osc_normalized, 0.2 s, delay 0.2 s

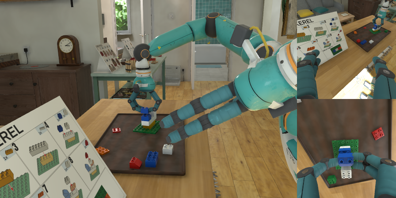R 404 -548 84, -1 -1 -100, 85 -53 -1, 26, tips 0 -23 129, 12 20 130, -12 20 130. L 426 86 281, 42 -70 -58, -86 -51 -2, 126, tips 0 75 145, 12 -74 147, -12 -74 147. Base. Camera 590 458 423, -19 -94 -27, -98 20 -3

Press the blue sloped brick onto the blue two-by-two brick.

[-0.004, 0.012, -0.031, 0.000, 0.000, 0.000, 0.82, 0.000, 0.000, 0.000, 0.000, 0.000, 0.000, 0.000, 0.000, 0.000, 0.000, 0.000, 0.000, 0.000, 0.000, 0.000, -1.00, 0.000, 0.000, 0.000, 0.000, 0.000, 0.000, 0.000, 0.000, 0.000, 0.000, 0.000, 0.000]
